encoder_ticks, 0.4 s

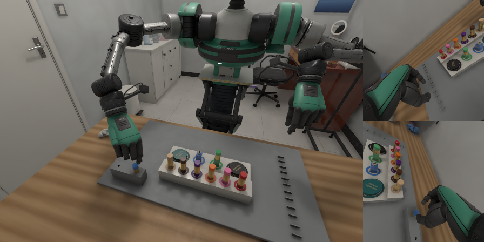R joints 100 38 -115 64 129 -40 -46, 643 -198 908, 4 -1 -100, 61 79 1, 17, tips 15 24 125, 15 70 126, 7 43 74, -10 40 66, -22 39 59. L joints 38 76 -35 136 51 -75 56, 427 243 971, -1 -1 -100, -100 -1 1, 15, tips 15 -26 125, 16 -68 126, 6 -43 74, -10 -40 66, -21 -39 60. Torso joints 274. Base. Camera 928 51 1292, -77 -26 -59, -32 95 0
3183,2481,737,2771,3520,1593,1524,17,15,24,125,15,70,126,7,43,74,-10,40,66,-22,39,59,2475,2917,1647,3592,2627,1199,2682,15,15,-26,125,16,-68,126,6,-43,74,-10,-40,66,-21,-39,60,274,0,0,2048

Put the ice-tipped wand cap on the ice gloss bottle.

3150,2460,754,2712,3541,1570,1516,17,15,25,125,15,70,126,7,44,74,-10,41,66,-21,39,58,2475,2917,1647,3592,2628,1200,2682,15,15,-26,125,16,-68,126,6,-43,74,-10,-40,66,-21,-39,60,274,0,0,2048
